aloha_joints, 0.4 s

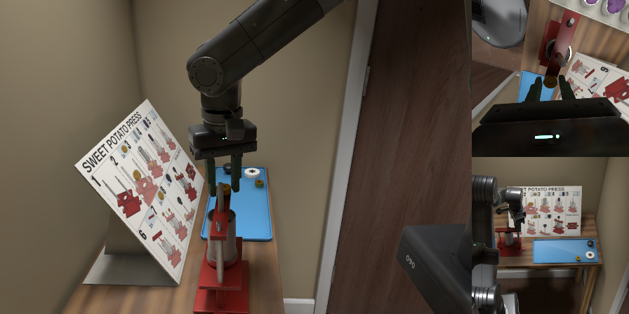R joints 11 36 91 0 53 61, 510 -157 195, 0 0 -100, 96 29 0, 34. Torso joints 482. Base. Camera 512 359 498, -4 -90 -43, -100 5 0
[0.199, 0.636, 1.588, 0.002, 0.918, 1.073, 0.31, 0.482, 0.000, 0.000, 0.000]

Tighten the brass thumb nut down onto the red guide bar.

[0.198, 0.637, 1.588, 0.000, 0.919, 0.104, 0.31, 0.482, 0.000, 0.000, 0.000]
